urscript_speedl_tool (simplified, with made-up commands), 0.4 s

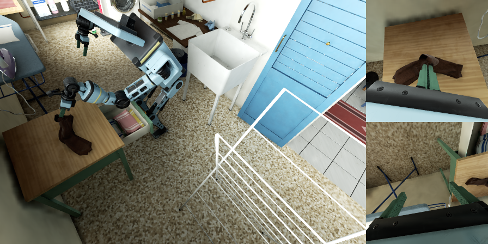R -673 844 1214, -32 91 -26, 63 0 -78, 110. L -628 902 657, -45 81 -37, -36 22 91, 2. Base. Camera 1806, 8 81 59, 100 -10 0

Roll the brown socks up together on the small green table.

right: speedl(in_tool([0.000, 0.000, 0.000, 0.00, 0.00, 0.00]), a=5)
right: rq_move(0)
left: speedl(in_tool([-0.009, 0.031, 0.020, -0.02, -0.03, 0.07]), a=5)
left: rq_move(248)
set_base([0.000, 0.000, 0.000])
